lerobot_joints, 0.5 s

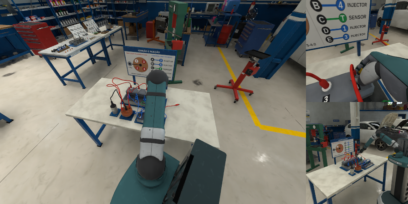R joints 63 50 90 -7 61, 415 -612 933, 65 -10 -76, -30 -94 -13, 1, tips 15 36 124, 17 60 125, 7 45 62. Torso joints 674. Base. Head -57 46. Camera -18 107 1627, 38 -59 -71, -84 -54 0
{"j1.pos": 62.9, "j2.pos": 50.3, "j3.pos": 90.2, "j4.pos": -7.4, "j5.pos": 61.4, "grip.pos": 1, "thumb_x.pos": 15.2, "thumb_y.pos": 36.1, "thumb_z.pos": 124.4, "index_x.pos": 17.2, "index_y.pos": 59.5, "index_z.pos": 125.2, "middle_x.pos": 6.6, "middle_y.pos": 44.8, "middle_z.pos": 62.4, "t1.pos": 673.5, "forward.pos": 0.0, "left.pos": 0.0, "turn_left.pos": 0.0, "pan.pos": -57.3, "tilt.pos": 45.6}

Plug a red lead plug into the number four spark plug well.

{"j1.pos": 62.9, "j2.pos": 51.6, "j3.pos": 89.6, "j4.pos": -7.6, "j5.pos": 61.3, "grip.pos": 0, "thumb_x.pos": 18.0, "thumb_y.pos": 60.8, "thumb_z.pos": 113.9, "index_x.pos": 19.9, "index_y.pos": 36.1, "index_z.pos": 114.3, "middle_x.pos": 6.6, "middle_y.pos": 44.9, "middle_z.pos": 62.4, "t1.pos": 672.6, "forward.pos": 0.0, "left.pos": 0.0, "turn_left.pos": 0.0, "pan.pos": -57.3, "tilt.pos": 45.6}
